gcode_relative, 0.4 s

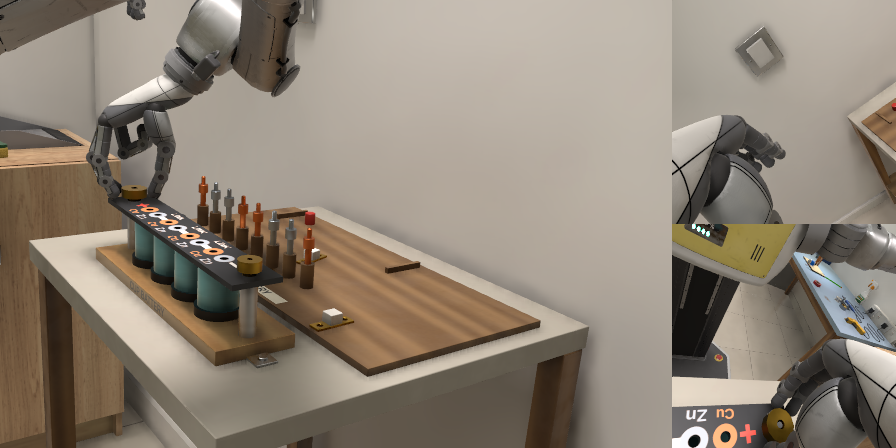R 472 40 99, 0 0 -100, -80 60 -1, 33, tips 15 26 134, 26 74 136, 7 76 136, -11 47 60. L 540 343 305, 0 0 -100, -100 0 0, 104, tips 9 10 133, 25 -112 135, 6 -113 135, -11 -113 131. Base. Camera 111 -868 343, 58 76 -28, 81 -59 7

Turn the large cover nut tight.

T1 G91 G1 X0.0 Y0.0 Z0.0 A0.2 B0.0 C45.8 S33.9
T1 M100 (index) 0.0 0.4 -1.0
T1 M100 (middle) 0.1 -0.9 0.0
T1 M100 (ring) 0.1 -2.2 8.3
